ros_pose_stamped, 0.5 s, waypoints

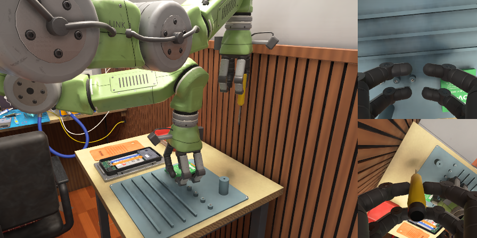R 627 -87 1061, 0 0 -100, -89 -46 0, 11, tips 19 -14 130, 18 13 131, -18 6 130, -18 -6 130. L 488 -52 856, -5 2 -100, 25 97 0, 13, tips 18 14 131, 18 -15 131, -18 -15 131, -18 14 131. Base. Camera 116 -478 1218, 61 72 -34, 76 -65 0
right_pose: {position: {x: 0.6270, y: -0.0870, z: 1.0611}, orientation: {x: 0.854, y: -0.520, z: -0.001, w: 0.001}}
right_gripper: {position: 0.0110}
right_thumb: {thumb_x: 0.0188, thumb_y: -0.0141, thumb_z: 0.1305}
right_index: {index_x: 0.0184, index_y: 0.0129, index_z: 0.1310}
right_middle: {middle_x: -0.0184, middle_y: 0.0060, middle_z: 0.1297}
right_ring: {ring_x: -0.0184, ring_y: -0.0056, ring_z: 0.1297}
left_pose: {position: {x: 0.4883, y: -0.0517, z: 0.8558}, orientation: {x: -0.123, y: -0.992, z: -0.004, w: 0.026}}
left_gripper: {position: 0.0128}
left_thumb: {thumb_x: 0.0184, thumb_y: 0.0143, thumb_z: 0.1306}
left_index: {index_x: 0.0184, index_y: -0.0145, index_z: 0.1307}
left_middle: {middle_x: -0.0184, middle_y: -0.0149, middle_z: 0.1309}
left_ring: {ring_x: -0.0184, ring_y: 0.0143, ring_z: 0.1305}
base: {forward: 0.0000, left: 0.0000, turn_left: 0.000}

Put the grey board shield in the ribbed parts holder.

right_pose: {position: {x: 0.6268, y: -0.0862, z: 1.0614}, orientation: {x: 0.854, y: -0.520, z: 0.000, w: 0.001}}
right_gripper: {position: 0.0000}
right_thumb: {thumb_x: 0.0186, thumb_y: -0.0059, thumb_z: 0.1253}
right_index: {index_x: 0.0194, index_y: -0.0021, index_z: 0.1220}
right_middle: {middle_x: -0.0184, middle_y: -0.0054, middle_z: 0.1222}
right_ring: {ring_x: -0.0184, ring_y: 0.0058, ring_z: 0.1222}
left_pose: {position: {x: 0.5044, y: 0.0263, z: 0.8689}, orientation: {x: -0.499, y: -0.866, z: 0.012, w: -0.019}}
left_gripper: {position: 0.0130}
left_thumb: {thumb_x: 0.0184, thumb_y: 0.0142, thumb_z: 0.1310}
left_index: {index_x: 0.0184, index_y: -0.0148, index_z: 0.1307}
left_middle: {middle_x: -0.0184, middle_y: -0.0150, middle_z: 0.1308}
left_ring: {ring_x: -0.0184, ring_y: 0.0143, ring_z: 0.1302}
